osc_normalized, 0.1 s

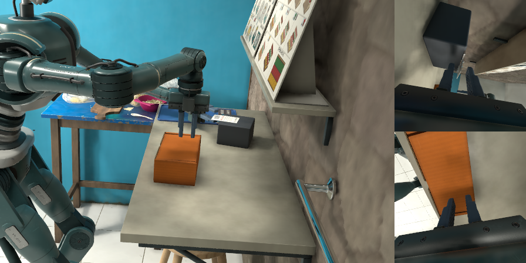R 497 -158 128, 0 0 -100, 100 -10 0, 23. L 611 173 74, 56 -83 0, 0 0 100, 26. Base. Camera 412 -1416 603, 8 93 -35, 100 -6 7

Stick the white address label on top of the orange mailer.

[-0.001, 0.000, 0.004, 0.000, 0.000, 0.000, 0.71, 0.000, 0.000, 0.000, 0.000, 0.000, 0.000, 0.54, 0.000, 0.000, 0.000]
